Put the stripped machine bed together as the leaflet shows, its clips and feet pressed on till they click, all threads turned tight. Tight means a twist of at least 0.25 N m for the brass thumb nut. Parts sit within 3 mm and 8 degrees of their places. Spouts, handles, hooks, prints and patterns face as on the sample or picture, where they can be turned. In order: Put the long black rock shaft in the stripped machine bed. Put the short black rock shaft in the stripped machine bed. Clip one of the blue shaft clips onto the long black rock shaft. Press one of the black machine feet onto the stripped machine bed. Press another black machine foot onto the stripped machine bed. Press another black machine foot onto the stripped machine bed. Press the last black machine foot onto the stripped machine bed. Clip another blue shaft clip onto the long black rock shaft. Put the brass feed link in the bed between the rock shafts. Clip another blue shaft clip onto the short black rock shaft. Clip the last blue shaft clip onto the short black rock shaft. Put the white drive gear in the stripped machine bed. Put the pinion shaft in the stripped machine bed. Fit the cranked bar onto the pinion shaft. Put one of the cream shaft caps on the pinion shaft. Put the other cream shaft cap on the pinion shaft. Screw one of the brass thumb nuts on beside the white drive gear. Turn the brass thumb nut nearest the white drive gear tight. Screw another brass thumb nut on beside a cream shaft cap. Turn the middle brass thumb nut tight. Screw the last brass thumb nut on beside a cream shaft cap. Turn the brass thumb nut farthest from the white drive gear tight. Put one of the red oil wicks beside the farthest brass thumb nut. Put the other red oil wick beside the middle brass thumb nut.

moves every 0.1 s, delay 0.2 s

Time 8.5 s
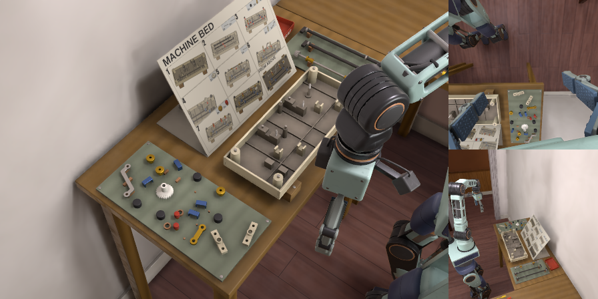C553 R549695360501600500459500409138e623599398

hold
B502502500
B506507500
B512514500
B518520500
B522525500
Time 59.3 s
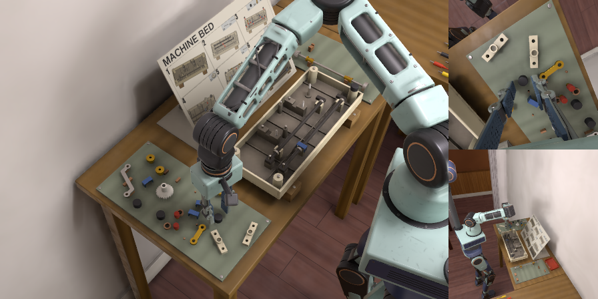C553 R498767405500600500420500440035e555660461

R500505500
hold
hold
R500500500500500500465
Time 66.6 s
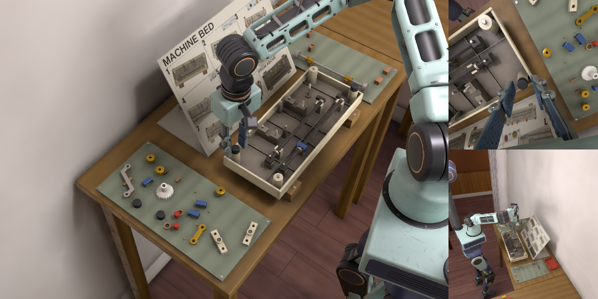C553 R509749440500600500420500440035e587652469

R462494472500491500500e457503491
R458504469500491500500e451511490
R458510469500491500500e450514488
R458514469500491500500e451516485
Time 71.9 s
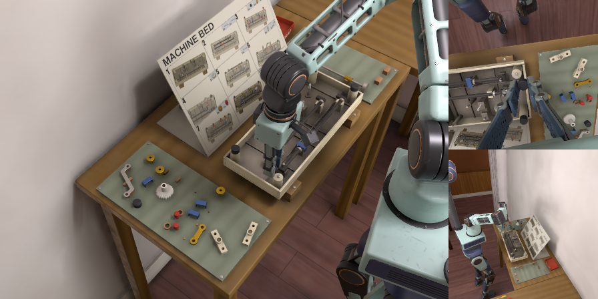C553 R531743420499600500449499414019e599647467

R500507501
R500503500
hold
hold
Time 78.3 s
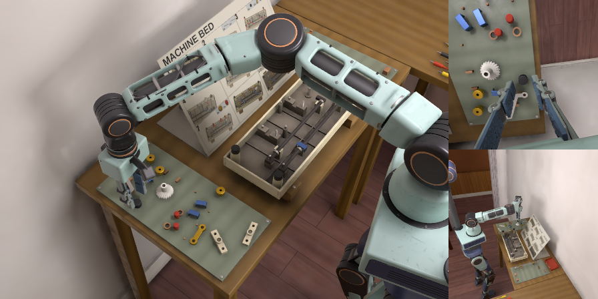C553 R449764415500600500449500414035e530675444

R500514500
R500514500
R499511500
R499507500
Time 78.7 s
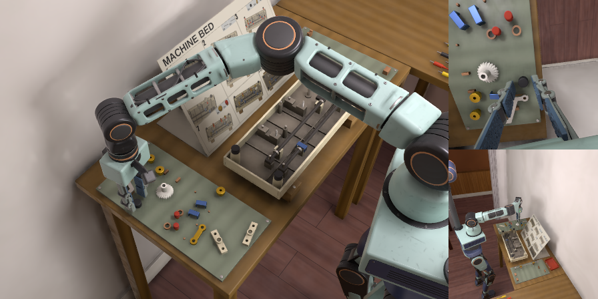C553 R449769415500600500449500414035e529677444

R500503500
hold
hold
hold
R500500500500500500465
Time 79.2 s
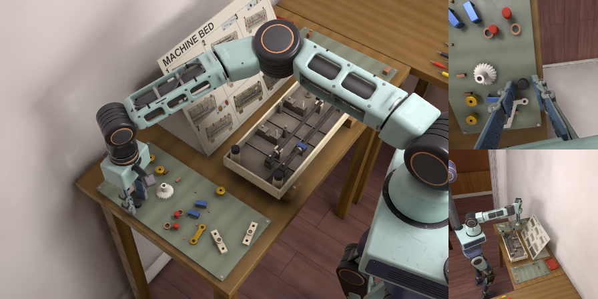C553 R449771415500600500449500414035e529678443

hold
hold
hold
hold
hold
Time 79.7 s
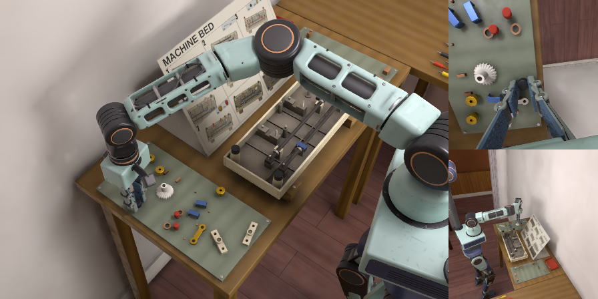C553 R449771415500600500449500414019e529678443

hold
hold
R500499500
R500494500
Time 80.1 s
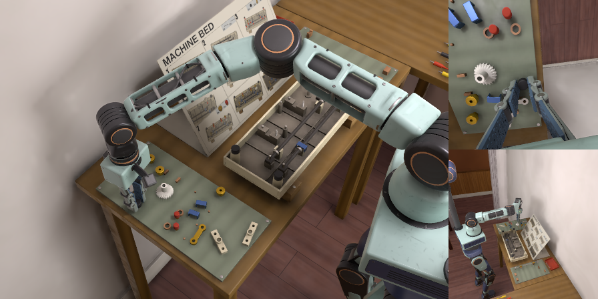C553 R449771415500600500449500414019e529678443

R502486502e504495504
R511477509
R521472518
R531473525
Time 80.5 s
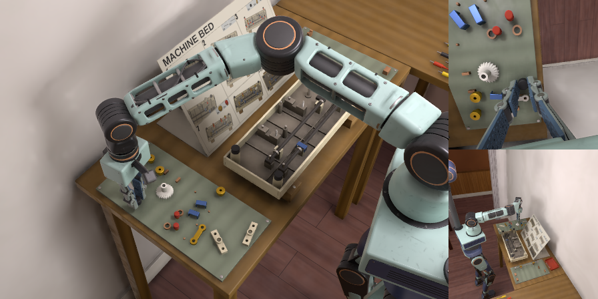C553 R450767416500600500449500414018e530677444

R537477530e537481528
R540482532e540487528
R541485534e541487525
R541487534e541486521
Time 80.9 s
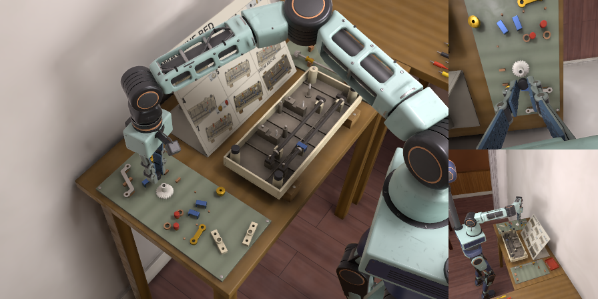C553 R466755429499600500449500414018e548666458

R541488533e542488518
R541489534e544489516
R542490535e544489513
R542491534e544492511
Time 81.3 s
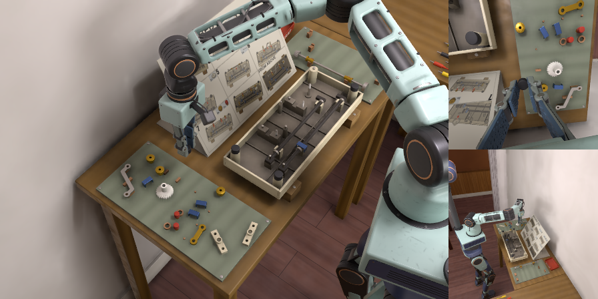C553 R482750443499600500449500414018e562661465

R542491534e546494509
R542492535e544494506
R542492535e543494503
R543493535e543496501
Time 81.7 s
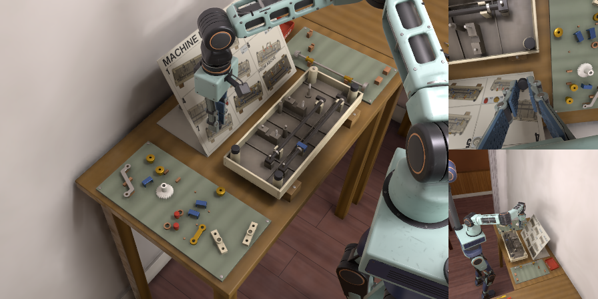C553 R502745460499600500449499414018e588657471

R542494534e541496498
R542495535e540499497
R542495535500500499500e538501496
R542495534e535500494
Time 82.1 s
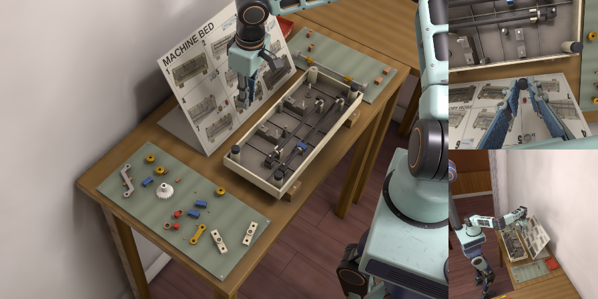C553 R521742475499600500449499414018e608655471

R543496534e534501493
R542497535e532501492
R542499535e529502492
R543501535e527504492
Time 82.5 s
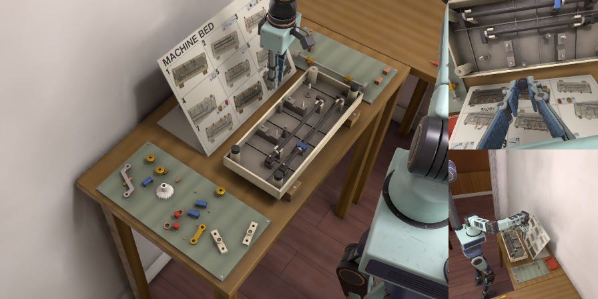C553 R537741489499600500449499414018e620656469

R542502534e524506493
R538506531e519509495
R533510527
R522513518
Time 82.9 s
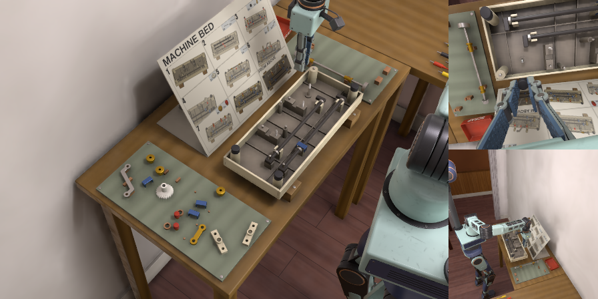C553 R557742506499600499449499414018e634659465

R510512508
R503509503
R500505500
hold
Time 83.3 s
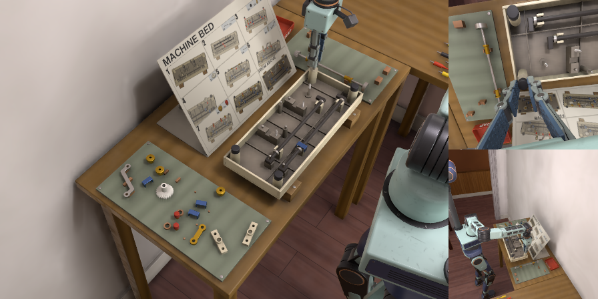C553 R564746511500600500449499414018e637661465

hold
R500500500
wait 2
R500502500
R500504500
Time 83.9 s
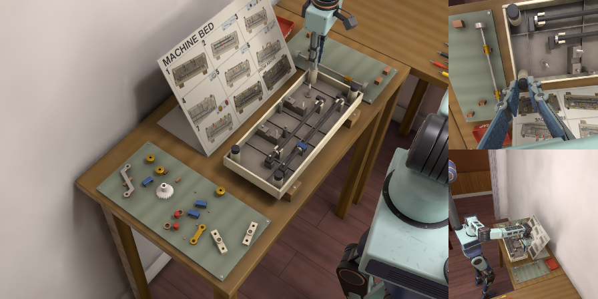C553 R564747511500600500449500414018e637662465

R500504500
R500503500
R500505500
R500507500
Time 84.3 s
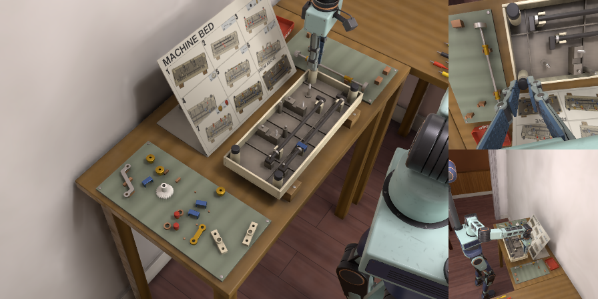C553 R564748511500600500449500414018e637662465

R500510500e501508502
R500512500
R500516500
R500520500
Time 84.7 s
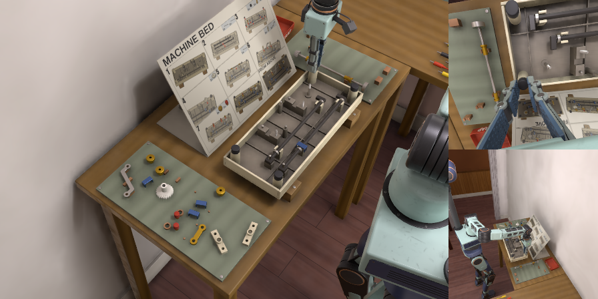C553 R564751510500600500449500414018e637664466

R500519500
R500516500
hold
hold
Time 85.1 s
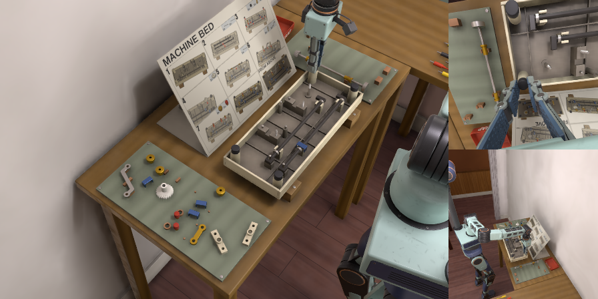C553 R564751510500600501449500414018e637664466

R500510500
R500505500
R500502500
R500499500
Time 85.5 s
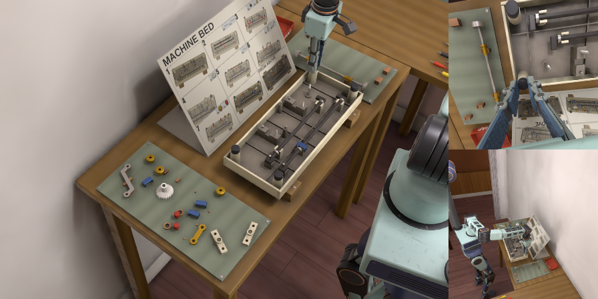C553 R564751510500600500449500414018e637663465

hold
hold
R500501500e500503501
R500503500e501505501
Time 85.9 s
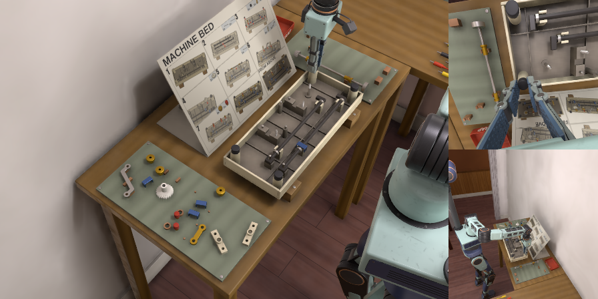C553 R564751510500600500449500414018e637663465

R500502500
R500501500
hold
hold
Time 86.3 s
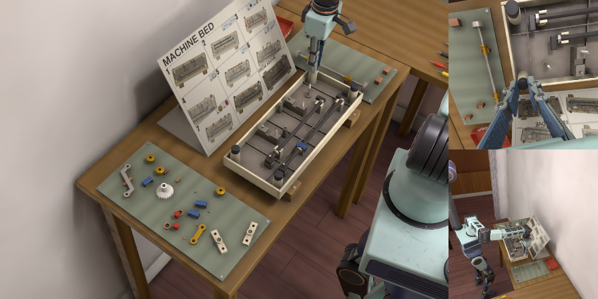C553 R564751510500600500449500414018e637664465

R500501500500500500521
hold
hold
hold
hold
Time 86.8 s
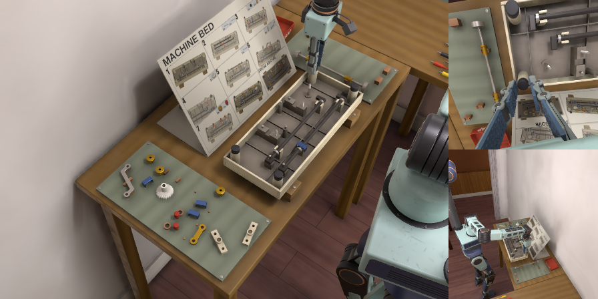C553 R564751510500600500449500414037e637664465

hold
R500497500
R500491500500501500500
R495484494500504500500
R486481482500508500500e495487498
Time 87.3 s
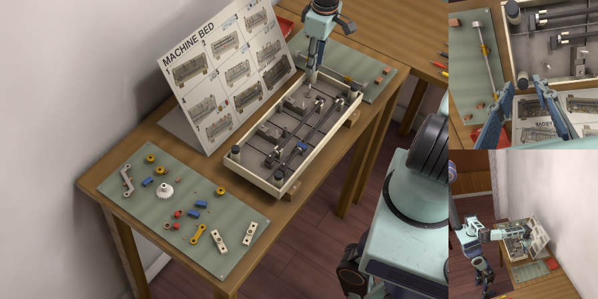C553 R564750510500600500449500414040e637663465

R476482471500511500500e492486499
R470488464500512500500e487484500
R467493460499513500500e484485501
R467495458499514500500e481487503
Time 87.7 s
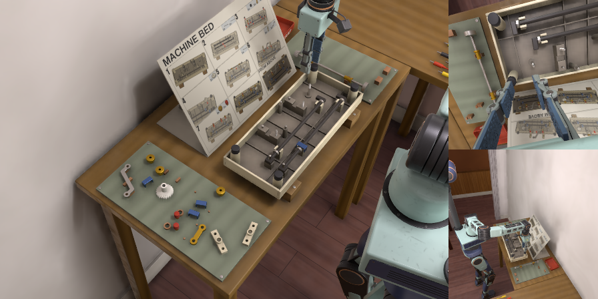C553 R556742501500600501438500421040e634656464

R467496459500514500500e479488503
R466498459500514501500e476488503
R466499459499514501500e474489503
R466499458499514501500e470489503
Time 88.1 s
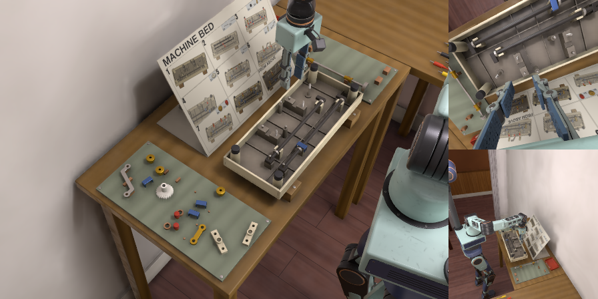C553 R544740485500600501425501434040e627651465

R467500458499514500500e468490503
R468500459499514500500e466491502
R467501460499514501500e465493501
R466502459499514501500e462493499
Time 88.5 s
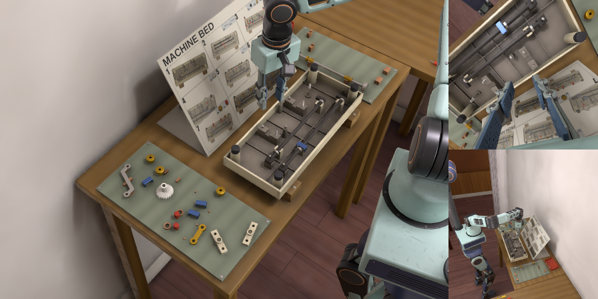C553 R528740465501600500412501453040e609645466

R466502458500514501500e459493497
R467503458500514500500e458495496
R467505459499514501500e457497494
R467508459499514501500e456498492
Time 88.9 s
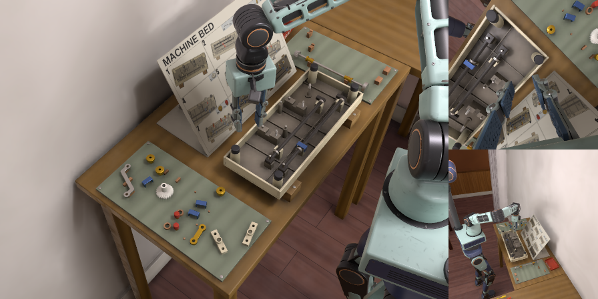C553 R513741446500600501404501473040e591642465

R468510460500513501500e455501490
R468513460500514501500e455505489
R470519463499514501500
R474526468499513501500
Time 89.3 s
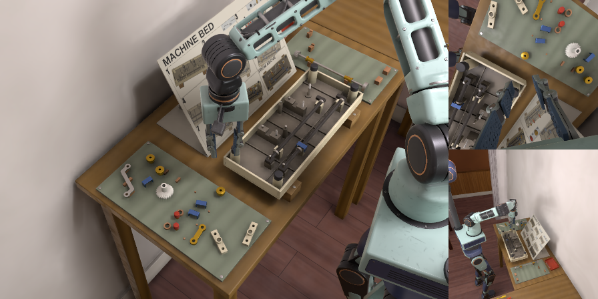C553 R501744431500600500400500491040e576642461

R480529476500512501500e466514491
R487530484500510501500e475516495
R494525492500507501500e485513498
R498516498500504501500
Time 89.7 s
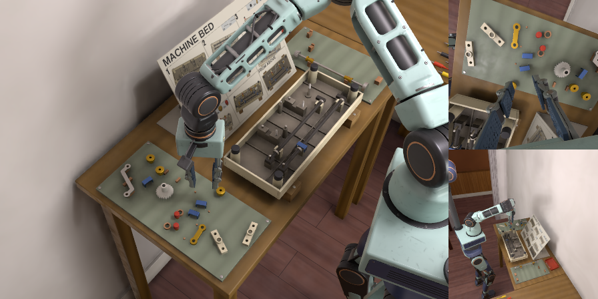C553 R489756415500600500401500513040e555648456

R500509500
R500504500499501500500
hold
hold
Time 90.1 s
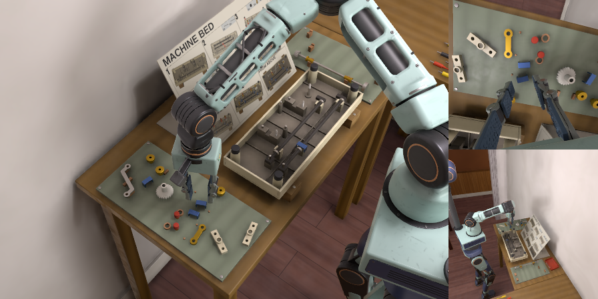C553 R488763414500600500402500519040e553651455

hold
R500504500
R500509500
R500513500
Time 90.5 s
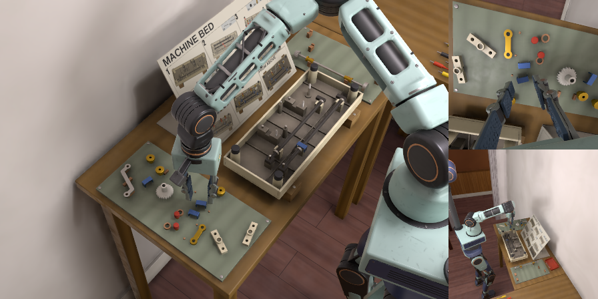C553 R488763414500600499402500519040e553651456

R501514501
R500511500
R500506500
hold
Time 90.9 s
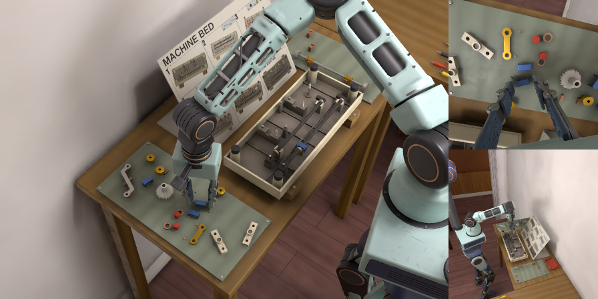C553 R488768414500600499402500519040e551653456

hold
hold
R500500500500500500460
hold
hold
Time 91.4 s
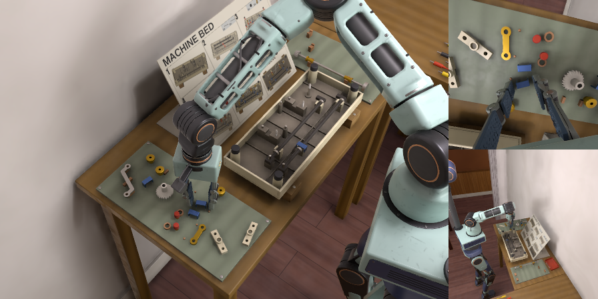C553 R488769414500600499402500519040e551654456

hold
hold
hold
hold
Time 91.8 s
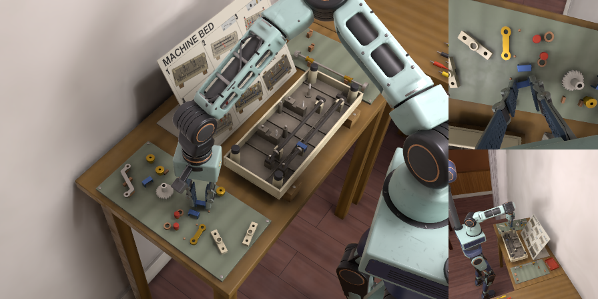C553 R488770414500600499402500519025e551654456

hold
R500497500
R500491500e504496501
R504481501500501500500e510489501
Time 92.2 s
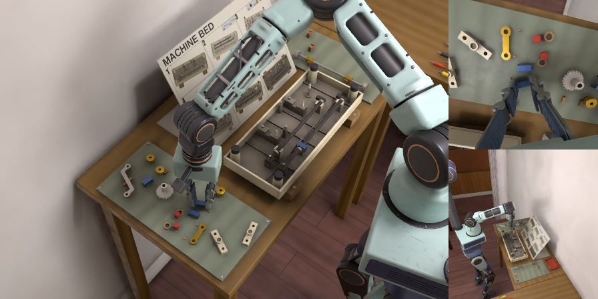C553 R488769414500600499402500519024e551654456

R511471504500503500500e519481502
R521466509500505500500e529475503
R532469515500505500500e539473505
R540475519500505499500e546474506
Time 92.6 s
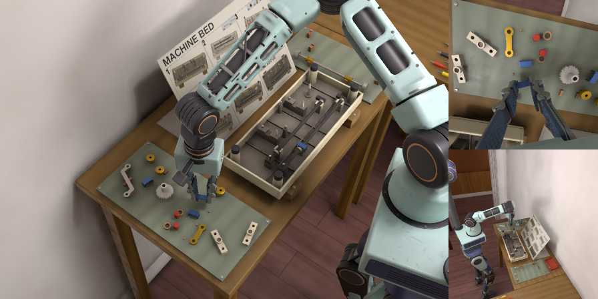C553 R490762415500600499402500521024e555649456

R543481522500506499500e548478505
R545485524500506499500e551481503
R545489525500506499500e551485501
R544491527500506499500e551487498
